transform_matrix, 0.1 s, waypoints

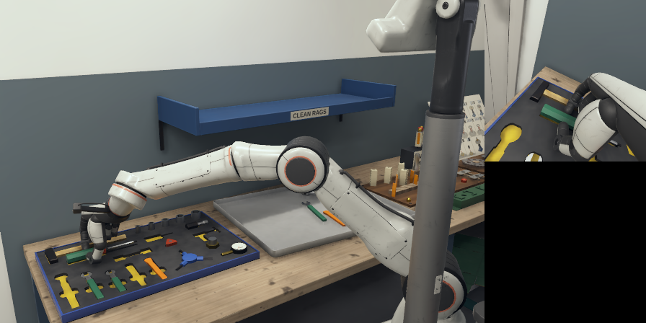R 640 624 841, 10 25 -96, 98 13 13, 9, tips 25 45 154, 25 87 157, 9 64 89, -15 61 79, -31 60 72. Base. Camera -526 694 1436, 87 -39 -29, -41 -91 -1
matrix: -0.153 0.984 0.095 0.640 0.960 0.125 0.251 0.624 0.235 0.130 -0.963 0.841; gripper: 0.009; thumb: 0.025 0.045 0.154; index: 0.025 0.087 0.157; middle: 0.009 0.064 0.089; ring: -0.015 0.061 0.079; little: -0.031 0.060 0.072
base: 0.000 0.000 0.000

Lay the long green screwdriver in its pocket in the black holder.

matrix: -0.160 0.983 0.094 0.640 0.957 0.131 0.259 0.624 0.242 0.132 -0.961 0.842; gripper: 0.011; thumb: 0.025 0.044 0.154; index: 0.025 0.089 0.157
base: 0.000 0.000 0.001
